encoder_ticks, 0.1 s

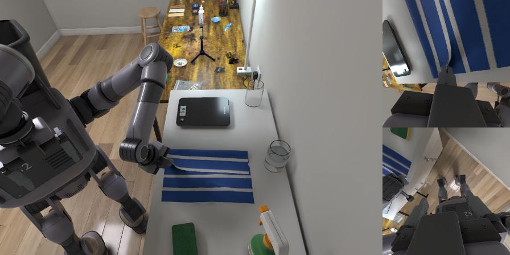R joints 154 -9 -116 59 -20 101 -121, 338 48 1228, 0 0 -100, 0 -100 0, 94. L joints -42 138 43 119 -74 94 -110, 357 326 981, -10 48 -87, 18 -85 -49, 3. Torso joints 327. Camera 776 119 1666, -52 40 -75, 67 74 -6
3795,1947,730,2716,1818,3194,669,94,1568,3617,2543,3399,1206,3123,800,3,327

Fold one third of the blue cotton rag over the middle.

3795,1946,730,2716,1818,3194,669,94,1566,3615,2538,3411,1198,3119,798,6,327
